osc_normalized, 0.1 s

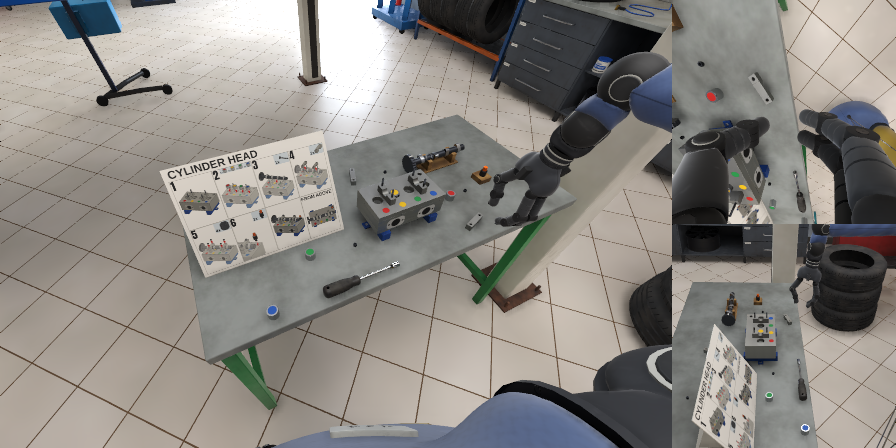R 578 -566 960, 13 17 -98, -99 3 -13, 38, tips 0 -31 177, 15 29 178, -15 30 178. Base. Head -12 49. Camera 130 -26 1539, 64 -13 -76, -21 -98 -1

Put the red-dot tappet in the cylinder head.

[0.027, 0.010, 0.004, 0.000, -0.006, 0.011, 0.51, 0.000, 0.000, 0.000, 0.000, 0.000, 0.000, 0.000, 0.000, 0.000, 0.000, 0.000, 0.000, 0.000, 0.000]
